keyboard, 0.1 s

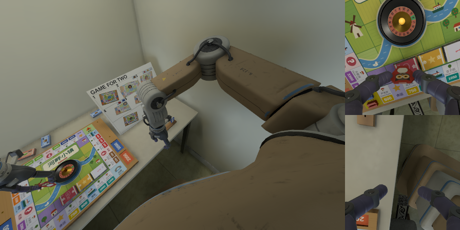R -57 533 252, 0 100 0, 80 0 -60, 43, tips 0 -30 146, 0 30 147. L -480 501 72, 0 100 0, 88 0 48, 28, tips 0 23 146, 0 -22 146. Base. Camera 639, 0 78 63, 100 0 0

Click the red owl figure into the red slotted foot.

L> x15 B -4 1 3.0
